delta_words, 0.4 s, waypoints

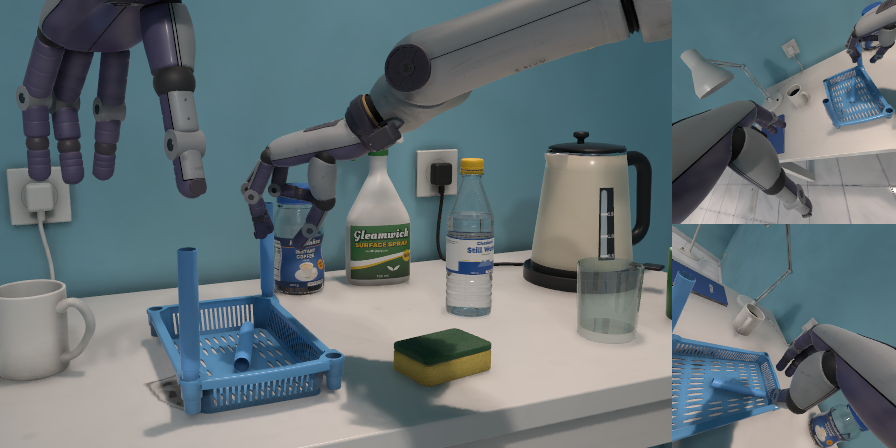R -64 160 821, -25 95 18, -92 -29 25, 28, tips 16 29 137, 24 74 138, 5 74 138, -11 31 88. L -133 49 469, 0 100 0, 72 0 -69, 106, tips 17 12 136, 28 -115 137, 5 -116 138, -18 -116 134. Camera 310, 0 18 98, 100 1 0

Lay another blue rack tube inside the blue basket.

R right 24 up 37 away 34 tipnear 18 cw 13 tipleft 14 close 1t500500500i500500500m500499500r500500500 L right 0 tipaway 0
